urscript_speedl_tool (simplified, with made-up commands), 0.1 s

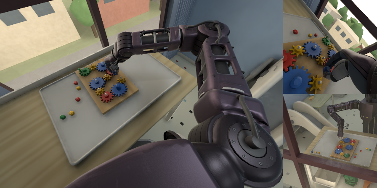R -139 399 374, 0 100 0, -83 0 55, 14, tips 13 24 105, 20 50 106, 6 50 106, -8 34 49, -18 34 45. Base. Camera 493, 0 86 52, 100 0 0

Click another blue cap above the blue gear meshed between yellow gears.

speedl(in_tool([0.163, 0.147, -0.002, 0.01, 0.01, -0.10]), a=5)
rq_move(255)
set_thumb([0.000, 0.000, 0.000])
set_index([0.000, 0.000, 0.000])
set_middle([0.000, 0.000, 0.000])
set_ring([0.000, 0.000, 0.000])
set_little([0.000, 0.000, 0.000])
set_base([0.000, 0.000, 0.00])
